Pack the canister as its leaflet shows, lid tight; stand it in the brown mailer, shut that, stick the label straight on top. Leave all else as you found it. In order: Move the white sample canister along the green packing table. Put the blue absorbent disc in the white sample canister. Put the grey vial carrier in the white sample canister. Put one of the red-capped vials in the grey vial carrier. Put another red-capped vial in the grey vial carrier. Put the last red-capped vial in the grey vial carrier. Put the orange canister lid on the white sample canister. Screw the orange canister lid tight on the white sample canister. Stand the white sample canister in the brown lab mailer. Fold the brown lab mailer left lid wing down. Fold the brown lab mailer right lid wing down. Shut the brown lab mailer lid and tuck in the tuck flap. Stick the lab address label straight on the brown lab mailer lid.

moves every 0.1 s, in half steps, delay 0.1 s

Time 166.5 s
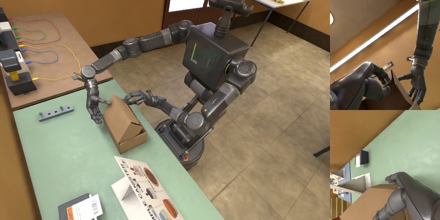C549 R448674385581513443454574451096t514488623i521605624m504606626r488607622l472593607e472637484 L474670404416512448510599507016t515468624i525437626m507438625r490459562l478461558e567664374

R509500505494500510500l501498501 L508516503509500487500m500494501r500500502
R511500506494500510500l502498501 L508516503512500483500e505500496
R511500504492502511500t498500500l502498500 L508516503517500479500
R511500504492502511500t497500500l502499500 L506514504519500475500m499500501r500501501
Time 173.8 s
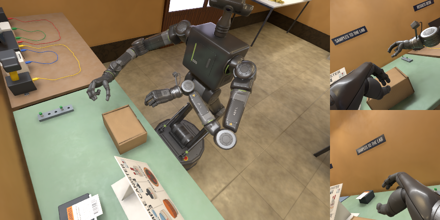C549 R444660396525536410421454459043t515517624i523573626m506576625r490540566l478539559e480656521 L503667403447585504578547541003t515463624i524445626m506445626r490459566l478461559e596662354

R499496489505514535500t500509500i500495500m500495500 L516488448524522486500t500495500
R499502489510512535500t500499500i500498500m500499500 L516490446524522486500t500498499m500502499
R499504489513510536500t500504499i500494499m500497499r500500499l501500499 L516488446524522486500t500493498i499504499m500504498r500500499l501500499
R500508491516508534500t500501500i500499500m500498500r500500499l501500500 L516490446524522486500t501489496i498506498m500506497r500500497l501500497
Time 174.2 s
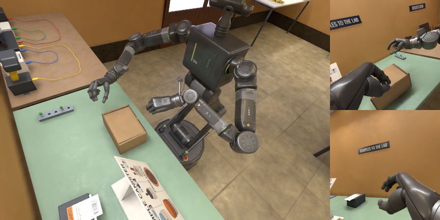C549 R443660394507544411431438463030t515523624i523567626m506569625r490540566l478539559e475648521 L506666393458587526588532535000t515459624i524449626m506449625r490459566l478461559e609650344

R502512490518508534500t500504500i500498500m500498500 L516490448524524486500
R502510490520506533500t501509498i500496499m500496499r500500498l500500499 L514490449524522486500t500497499i499502499m500502499r500500497
R502512490520506533500t500501500i501500500m500499500r500500501l500500501 L513490448524522486500m499501499r500500497l500500498
R502512490520504533500t500500501i500502500m500501500r500500501 L513490448524522486500l500499498
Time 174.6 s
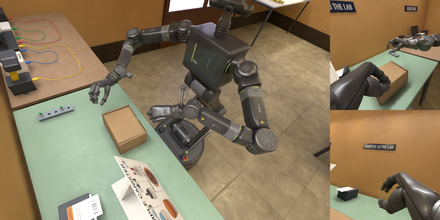C549 R442663392491555417445428458020t516529623i523563625m506565625r490540565l479539559e471640518 L510664383472585545595518525000t515458624i524450626m507450625r490459563l479461556e619637338

R502514490520504533500t499497501m500502501 L514490449524522486500t500496499r499499498
R502512490522506532500 L515490451524522486500
R502512490522506532500 L513490452524522486500e488500499
R504512489520504533500 L514490454525522488500e480506500
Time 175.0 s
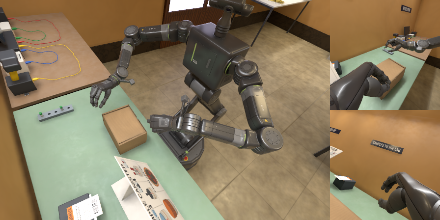C549 R441666390475562426460424449024t515527624i523566625m506566625r490540566l479539560e469635514 L513662372487578562599506513000t515458624i524449626m506450625r490459560l479460555e621633337

R503512492515504526500 L511492466518518491500e478506501
R501506497509502514500 L506496484509510496500e489504501
hold
L502498504
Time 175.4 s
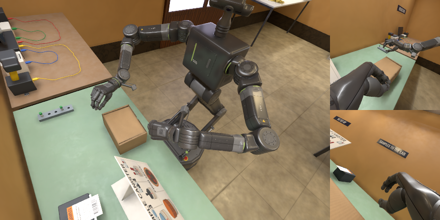C549 R441669389464564432470423443024t515527624i523566625m506566626r490540566l479539560e468631510 L514661366497571571600500503000t515458624i524449626m506450625r490459560l479460555e618634337

L502496504500500500500
hold
hold
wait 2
L500498504
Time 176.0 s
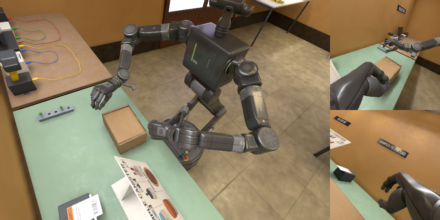C549 R441669389464564432470424443024t515527624i523566625m506566626r490540566l479539560e468631510 L514661367498571571600500503000t515458624i524449626m506450625r490459560l479460555e617634337

hold
hold
R501496502 L501498502
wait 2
L501498502 B504498507
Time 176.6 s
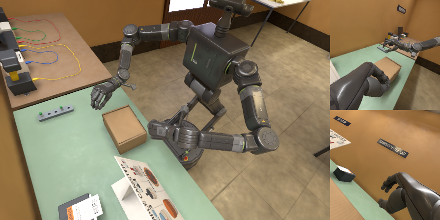C549 R441668389464564432470424443024t515527624i523566625m506566626r490540566l479539560e468631510 L514661367498571571600500503000t515458624i524449626m506450625r490459560l479460555e617634337

B510495519
B518491534
B525488546
B531486556
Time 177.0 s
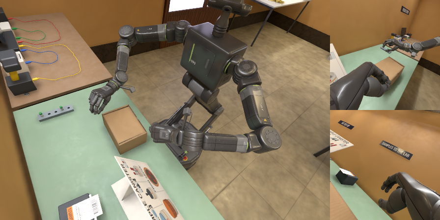C549 R442668379469564430474423441024t515527624i523566625m506566625r490540566l479539560e461631503 L516661362493571570600500510000t515458624i524449626m506450625r490459560l479460555e619634338

B536484566
B539482572
B541481576
B542482577
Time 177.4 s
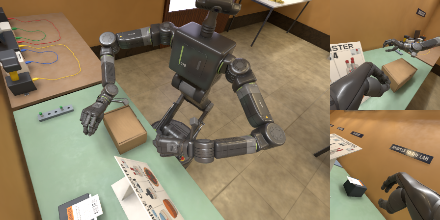C549 R444668348483564425486423437024t515527624i523566625m506566626r490540566l479539560e441631476 L520661346479571568596500529000t515458624i524449626m506450625r490459560l479460555e626634343

B542482577
R503498501 B540483573
B536484567
B531486557
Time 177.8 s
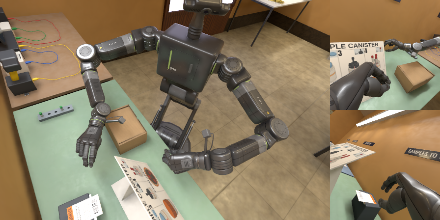C549 R454669315500564424500424436024t515527624i523566625m506566626r490540566l479539560e423631439 L529661329465571562587500549000t515458624i524449626m506450625r490459560l479460555e634634350

B525488547
B518491534
B511495521
hold
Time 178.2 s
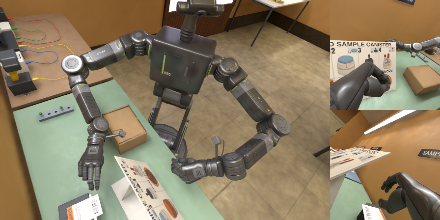C549 R463669298509564424508424436024t515527624i523566625m506566626r490540566l479539560e416631414 L536661321458571557580500560000t515458624i524449626m506450625r490459560l479460555e638634356

hold
hold
hold
hold
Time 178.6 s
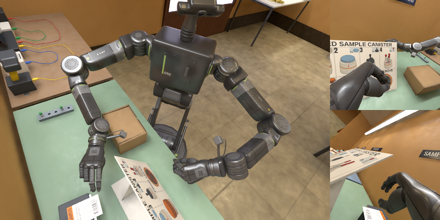C549 R464668298510564424508423436024t515527624i523566625m506566626r490540566l479539560e416631412 L537661321457571556580500560000t515458624i524449626m506450625r490459560l479460555e638634356

R511532495500498500500
R522566490500496500500
R523594487
R513592481
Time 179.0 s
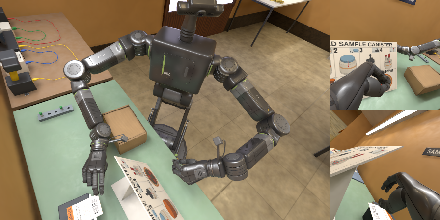C549 R467677296511565424509424436024t515527624i523566625m506566626r490540566l479539560e418636410 L537661321457571557580500560000t515458624i524449626m506450625r490459560l479460555e638634356

R504578485497500499500
R497556488495500498500
R485534492488502499500
R479516492483502497500
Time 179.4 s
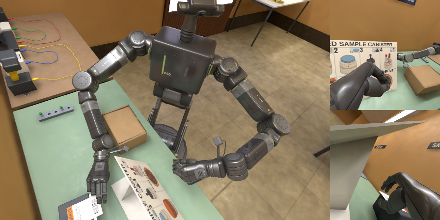C549 R467692292512563423509422438024t515527624i523566625m506566626r490540566l479539560e426647408 L537661321457571556580500560000t515458624i524449626m506450625r490459560l479460555e638634356

R474508492479500497500
R474502492477500498500
R480502494479500499500
R487498495486500498500
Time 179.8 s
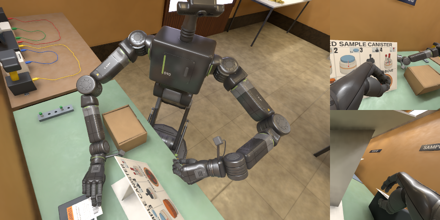C549 R462693290512551415507414449024t515527624i523566625m506566626r490540566l479539560e430652407 L537661321457571556580500560000t515458624i524449626m506450625r490459560l479460555e638634356

R495498498
hold
R499498503
hold
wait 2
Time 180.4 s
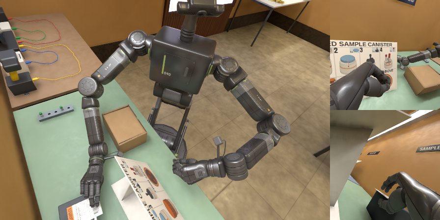C549 R461693289513547413506412453024t515527624i523566625m506566626r490540566l479539560e431653406 L537661321457571556580500560000t515458624i524449626m506450625r490459560l479460555e638634356

R499496503t500503500i500498500m500497500
R499494503t500506500i500496500m500495500
R501494502i500496500m500494500
R501494502t500505500i500496500m500494500
Rt500504500i500496500m500494500
R499496503t500504500i500496500m500494500
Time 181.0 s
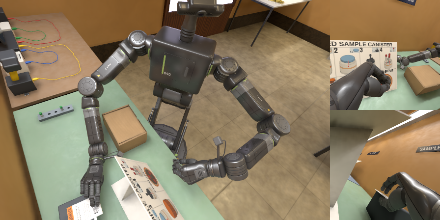C549 R461693289513547413506412453014t515533624i523562625m506560626r490540566l479539560e431653406 L537661321457571556580500560000t515458624i524449626m506450625r490459560l479460555e638634356

Rt500504500i500495500m500494500
Rt500504500i500495500m500494500
Rt500504500i500495500
R499494503t500501500i500495500m500499499
